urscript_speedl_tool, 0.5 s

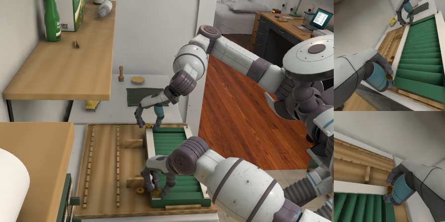R -25 746 1229, -6 100 1, -96 -6 29, 40, tips 21 28 153, 34 87 155, 9 88 155. L 27 745 827, -3 100 2, 72 4 -70, 20, tips 23 -39 153, 33 -75 152, 9 -83 154. Base. Camera 825, 3 48 88, 100 -7 0

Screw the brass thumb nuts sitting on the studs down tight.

speedl(in_tool([0.000, 0.000, 0.000, 0.00, 0.00, 0.00]), a=5) # right
rq_move(170) # right
set_thumb([0.000, 0.000, 0.000]) # right
set_index([0.000, 0.000, 0.000]) # right
set_middle([0.000, 0.000, 0.000]) # right
speedl(in_tool([-0.002, 0.008, 0.004, -0.01, 0.01, 0.03]), a=5) # left
rq_move(249) # left
set_thumb([0.004, -0.051, -0.018]) # left
set_index([-0.001, 0.022, -0.007]) # left
set_middle([-0.002, 0.018, -0.007]) # left
set_base([0.000, 0.000, 0.000])
